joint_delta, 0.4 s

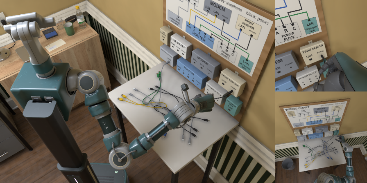R joints -44 19 86 111 66 -50 44, 157 -669 292, 80 -6 -60, 3 -99 14, 13, tips 16 27 124, 15 66 126, 7 43 74, -10 40 66, -22 39 59. Torso joints 864. Base. Camera -626 -485 1248, 64 11 -76, 8 -99 -8

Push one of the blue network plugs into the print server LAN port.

R454512528456741422272499t500500500i500500500m500500500r500500500l501500500 B500500500
